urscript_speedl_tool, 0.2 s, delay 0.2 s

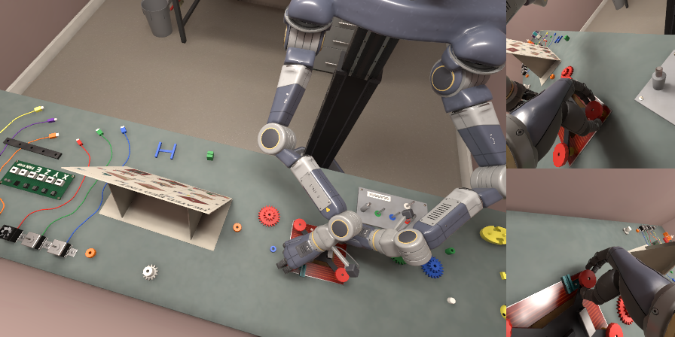R 157 873 136, 0 100 0, -92 0 -40, 39, tips 14 19 124, 24 73 126, 6 73 125, -10 42 56, -22 41 51. L 330 873 223, 0 100 0, 81 0 -59, 39, tips 15 -19 124, 24 -73 125, 7 -73 126, -10 -42 56, -22 -42 51. Base. Camera 921, 3 88 47, 100 -3 0

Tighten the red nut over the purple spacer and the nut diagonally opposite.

speedl(in_tool([0.002, -0.003, 0.003, 0.02, 0.05, -1.76]), a=5) # right
rq_move(128) # right
set_thumb([0.000, 0.000, 0.000]) # right
set_index([0.000, 0.009, 0.000]) # right
set_middle([0.000, 0.005, 0.000]) # right
set_ring([0.001, -0.003, 0.031]) # right
set_little([-0.004, -0.001, 0.011]) # right
speedl(in_tool([0.000, 0.000, -0.001, -0.04, -0.03, -1.76]), a=5) # left
rq_move(131) # left
set_thumb([0.000, 0.000, 0.000]) # left
set_index([0.000, 0.000, 0.000]) # left
set_middle([0.000, -0.006, 0.000]) # left
set_ring([0.001, 0.008, 0.011]) # left
set_little([-0.002, 0.005, 0.005]) # left
set_base([0.000, 0.000, 0.00])
